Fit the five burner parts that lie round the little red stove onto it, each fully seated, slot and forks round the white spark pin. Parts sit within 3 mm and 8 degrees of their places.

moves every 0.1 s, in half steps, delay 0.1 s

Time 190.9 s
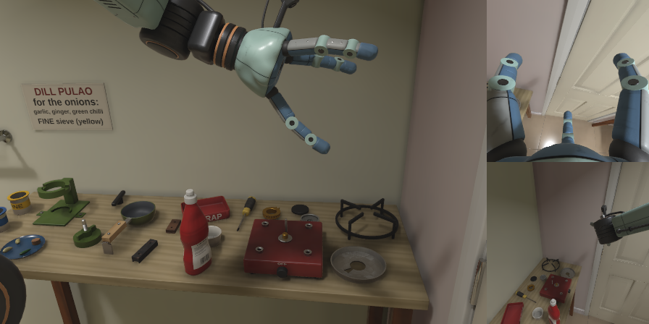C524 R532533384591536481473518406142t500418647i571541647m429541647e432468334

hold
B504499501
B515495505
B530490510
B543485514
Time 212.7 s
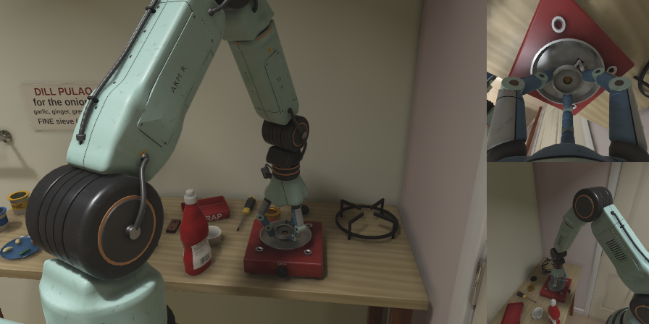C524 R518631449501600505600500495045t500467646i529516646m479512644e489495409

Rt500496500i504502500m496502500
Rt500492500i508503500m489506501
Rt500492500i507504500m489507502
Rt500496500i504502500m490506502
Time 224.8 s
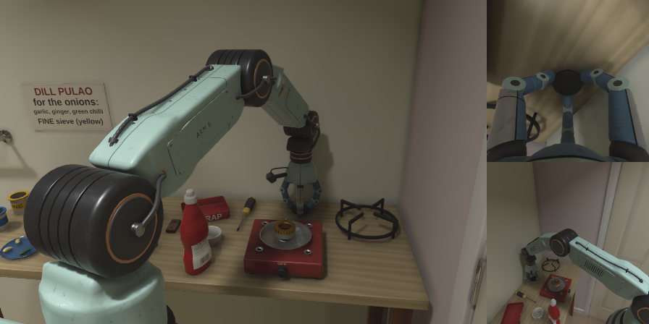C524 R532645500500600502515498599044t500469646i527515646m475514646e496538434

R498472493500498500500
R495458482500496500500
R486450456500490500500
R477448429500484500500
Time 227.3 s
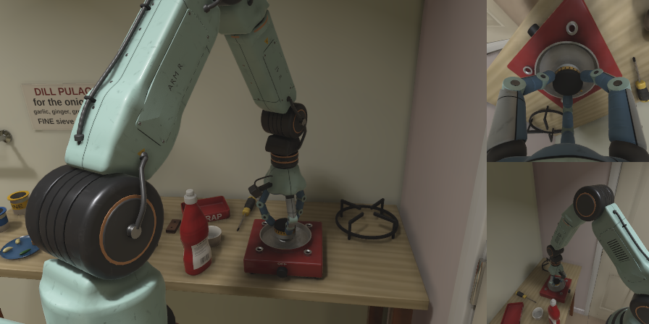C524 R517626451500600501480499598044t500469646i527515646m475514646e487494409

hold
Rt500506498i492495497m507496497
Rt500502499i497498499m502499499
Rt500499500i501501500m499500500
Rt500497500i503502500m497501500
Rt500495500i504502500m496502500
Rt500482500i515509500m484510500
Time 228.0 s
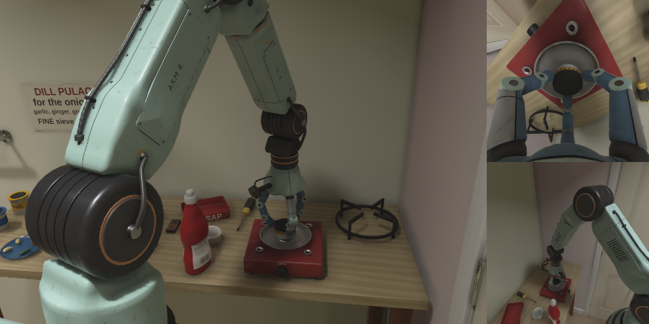C524 R517627451500600501480499598049t500467646i529516646m472515646e487494409

Rt500480501i518510501m481512501
hold
Ri508505500
hold
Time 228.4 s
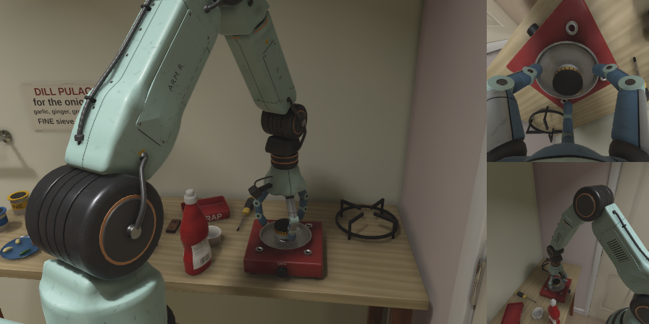C524 R517627451500600501480499598089t500447647i545526647m455526647e487494409

R500498500
R500488500
R504474501
R529466507500504500500
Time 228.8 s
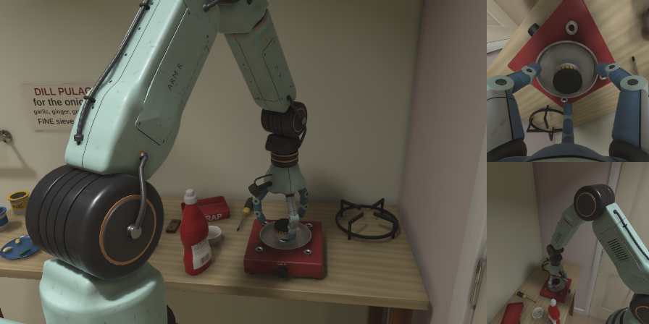C524 R517625451500600501480499598092t500446647i547527647m453527647e487493408

R559466513500508500500
R584486519500510500500
R601506524500512500500
R607516526498514499500
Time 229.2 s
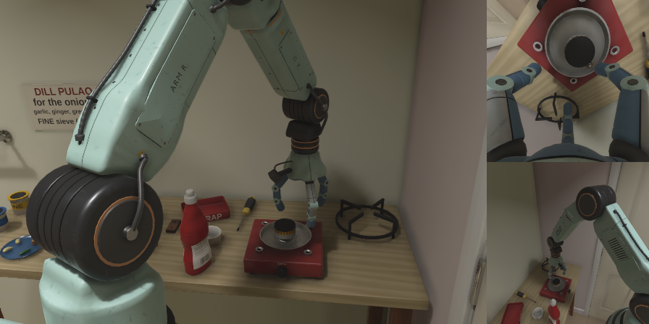C524 R531620454500600501486499599092t500446647i547527647m453527647e490494407

R607518526498514499500
R607518526501514498500
R603516525501512498500
R598516523501512498500
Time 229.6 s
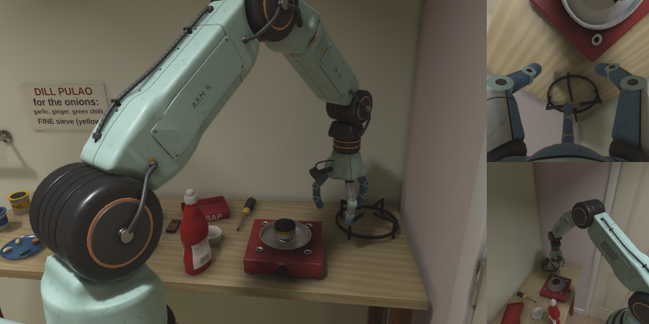C524 R555624460499600500497500600092t500446647i547527647m453527647e503507411

R588518520501510498500
R562520514501506498500
R535518508501504498500
R513510504
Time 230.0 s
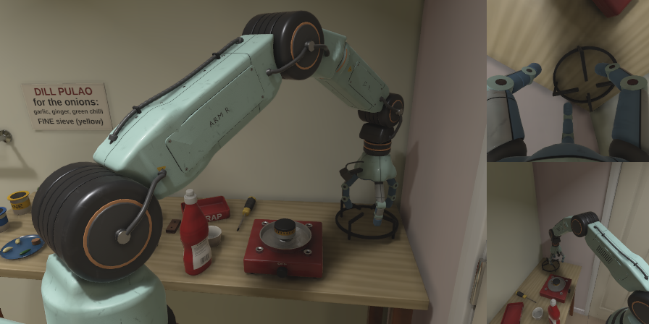C524 R571628464500600500503500600092t500446647i547527647m453527647e514522413

hold
hold
R498510499
R498520499
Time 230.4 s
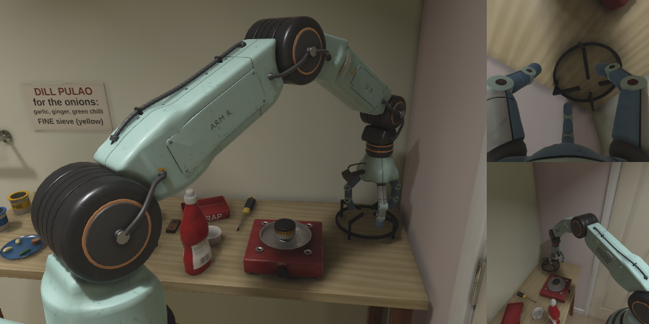C524 R572629464500600500504500600092t500446647i547527647m453527647e515524414

R500536500
R499548502
R499552502
R500546500
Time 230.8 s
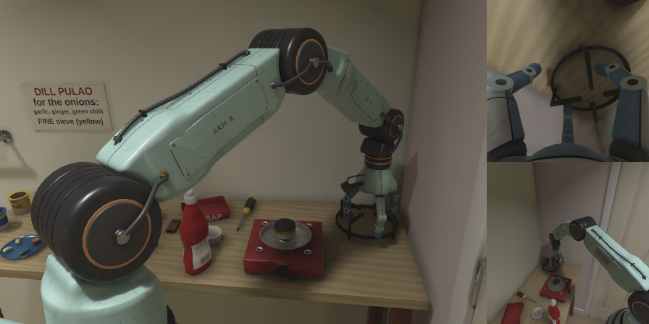C524 R572637464500600500504500600092t500446647i547527647m453527647e516529415

R498532499
R500516500
hold
hold
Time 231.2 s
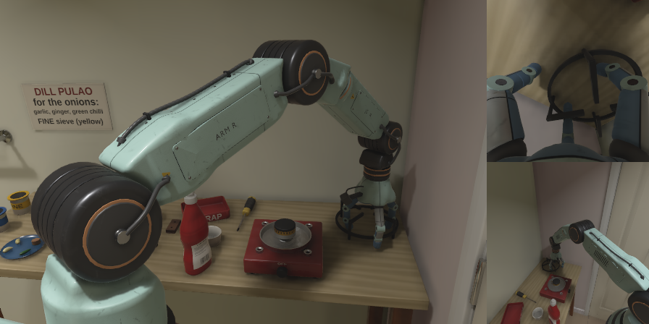C524 R572643464500600500504500600092t500446647i547527647m453527647e517533416

hold
Rt500505500i496497500m504498500
hold
Ri496498500m504498500
Rt500505500i495498500m504497500
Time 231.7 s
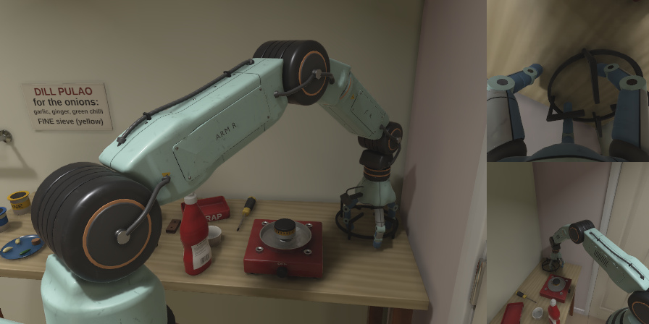C524 R572643464500600500504500600086t500450647i545525647m455526647e517533416

Rt500505500i495498500m504497500
Rt500505500i496498500m504497500
Rt500505500i496497500m504498500
Rt500505500i496497500m504498500
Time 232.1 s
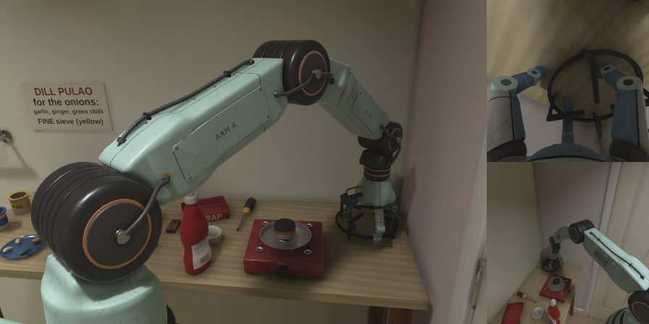C524 R572643464500600500504500600076t500455647i540523647m460523647e517533416

Rt500505500i496497500m505498500
Rt500506500i496498500m504497500
Rt500506500i496498500m504497500
Rt500506500i495498500m505497500
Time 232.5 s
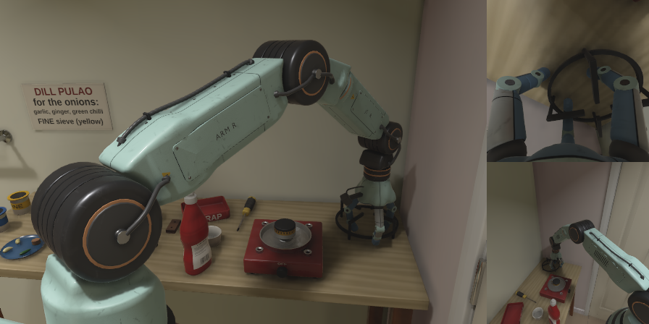C524 R572643464500600500504500600065t500461647i536520647m464521647e517533416

Rt500506500i496497500m505497500
Rt500500499i496497500m505498500
Rt500498500i496497500m505497500
Ri495498500m505497500
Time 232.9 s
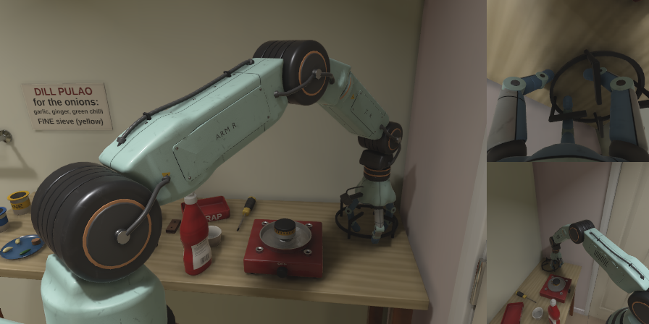C524 R572643464500600500504500600053t500467647i531517647m469517647e517533416

Rt500499500i495498500m505497500
Ri499500500m502499500
Rt500504499i496498499m504498499
Rt500507498i494496497m507497497
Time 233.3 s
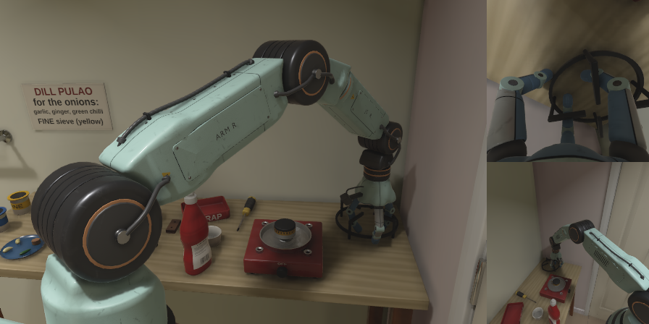C524 R572643464500600500504500600049t500465647i527516647m474515647e517533416

hold
Rt500506499i494497498m506497498
Ri496498499m504497499
Ri496498500
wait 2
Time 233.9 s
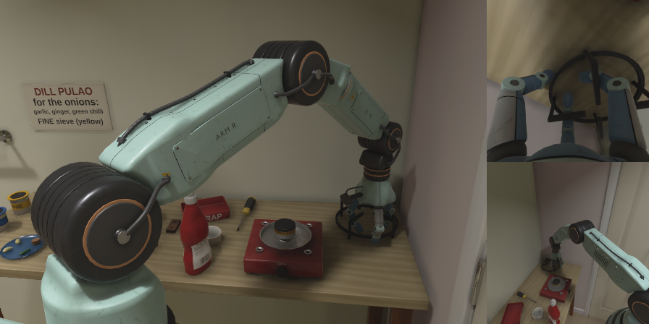C524 R572643464500600500504500600043t500467646i525515645m477513645e517533416

R500498500
R500494500
R498478499
R494454498
R476438489
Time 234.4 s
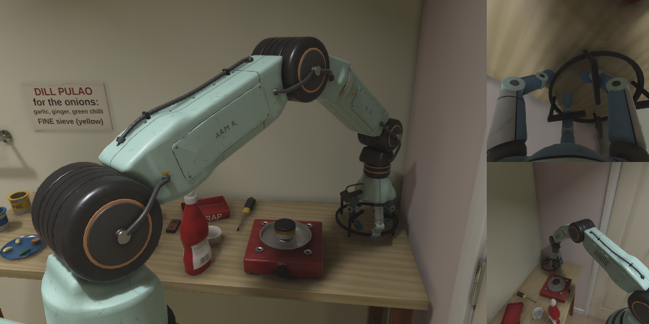C524 R572640464500600500504500600043t500467647i525515646m476513645e517532416

R449432476500504500500
R426438468500506500500t500506498i496496498m503498499
R413448464500506500500
R408456460499506502500
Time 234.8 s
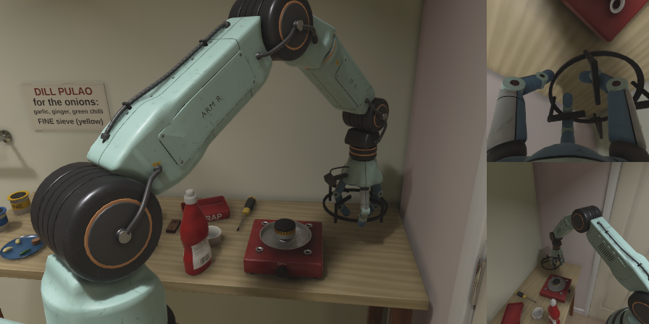C524 R560627458501600500506500600043t500467646i525514646m476513645e509515412

R406460459499506502500
R408460460499506502500
R406458457499506502500i497498500m503498500
R406466459499506502500
